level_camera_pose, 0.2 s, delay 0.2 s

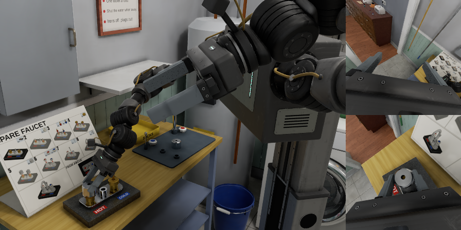R -280 653 945, -56 76 -34, -51 0 86, 48. L -24 151 445, -87 48 -9, -12 -4 99, 110. Base. Camera 758, 1 37 93, 100 -2 0
R430663486444576466449500586048 L494538361413548491488496599110 B500500500

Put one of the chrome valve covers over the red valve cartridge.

R430669486444576466449500586038
